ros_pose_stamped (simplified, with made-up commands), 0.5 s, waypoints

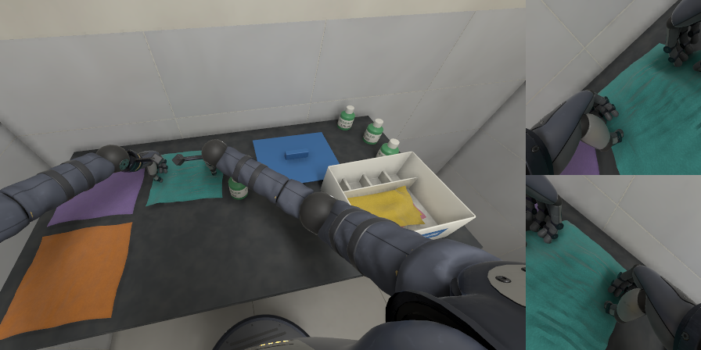R 675 18 15, 6 5 -100, 100 -1 6, 17, tips 16 33 123, 21 65 125, 4 65 126, -13 66 122, -27 68 109. L 699 202 15, 0 -6 -100, -97 26 -1, 26, tips 15 -27 123, 21 -67 125, 4 -68 124, -13 -64 122, -28 -66 110. Base. Head -15 50. Camera 124 -20 606, 62 -17 -77, -26 -97 0
right_pose: {position: {x: 0.6752, y: 0.0182, z: 0.0151}, orientation: {x: 0.710, y: 0.703, z: 0.040, w: 0.004}}
right_gripper: {position: 0.0172}
right_thumb: {thumb_x: 0.0160, thumb_y: 0.0329, thumb_z: 0.1233}
right_index: {index_x: 0.0211, index_y: 0.0651, index_z: 0.1254}
right_middle: {middle_x: 0.0040, middle_y: 0.0651, middle_z: 0.1255}
right_ring: {ring_x: -0.0127, ring_y: 0.0660, ring_z: 0.1218}
right_little: {little_x: -0.0273, little_y: 0.0682, little_z: 0.1095}
left_pose: {position: {x: 0.6985, y: 0.2020, z: 0.0146}, orientation: {x: 0.609, y: -0.793, z: 0.022, w: 0.017}}
left_gripper: {position: 0.0256}
left_thumb: {thumb_x: 0.0152, thumb_y: -0.0268, thumb_z: 0.1234}
left_index: {index_x: 0.0212, index_y: -0.0671, index_z: 0.1251}
left_middle: {middle_x: 0.0039, middle_y: -0.0676, middle_z: 0.1243}
left_ring: {ring_x: -0.0126, ring_y: -0.0642, ring_z: 0.1220}
left_little: {little_x: -0.0277, little_y: -0.0664, little_z: 0.1095}
base: {forward: 0.0000, left: 0.0000, turn_left: 0.000}
head: {pan: -0.264, tilt: 0.873}

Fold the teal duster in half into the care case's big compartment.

right_pose: {position: {x: 0.6752, y: 0.0185, z: 0.0108}, orientation: {x: 0.710, y: 0.703, z: 0.047, w: 0.016}}
right_gripper: {position: 0.0302}
right_thumb: {thumb_x: 0.0136, thumb_y: 0.0190, thumb_z: 0.1256}
right_index: {index_x: 0.0210, index_y: 0.0650, index_z: 0.1252}
right_middle: {middle_x: 0.0040, middle_y: 0.0632, middle_z: 0.1258}
right_ring: {ring_x: -0.0127, ring_y: 0.0651, ring_z: 0.1218}
right_little: {little_x: -0.0273, little_y: 0.0673, little_z: 0.1095}
left_pose: {position: {x: 0.6993, y: 0.2018, z: 0.0108}, orientation: {x: 0.608, y: -0.793, z: 0.031, w: 0.011}}
left_gripper: {position: 0.0242}
left_thumb: {thumb_x: 0.0152, thumb_y: -0.0274, thumb_z: 0.1246}
left_index: {index_x: 0.0212, index_y: -0.0666, index_z: 0.1246}
left_middle: {middle_x: 0.0038, middle_y: -0.0682, middle_z: 0.1245}
left_ring: {ring_x: -0.0126, ring_y: -0.0622, ring_z: 0.1220}
left_little: {little_x: -0.0278, little_y: -0.0657, little_z: 0.1095}
